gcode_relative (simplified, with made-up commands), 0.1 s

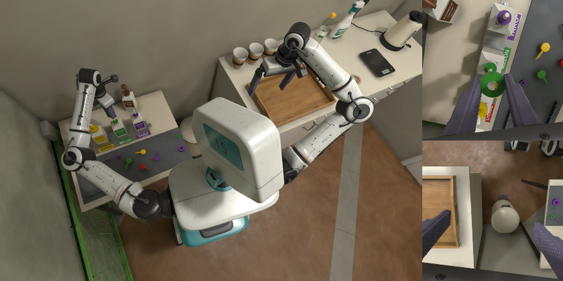R 360 -289 521, 0 0 -100, 0 100 0, 128. L 555 355 257, -1 0 -100, -85 -52 1, 36. Base. Camera -61 159 1231, 34 -22 -91, -29 -95 12

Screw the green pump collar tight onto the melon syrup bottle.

T2 G91 G1 X0.6 Y0.6 Z0.0 A0.3 B0.0 C0.5 S29.0
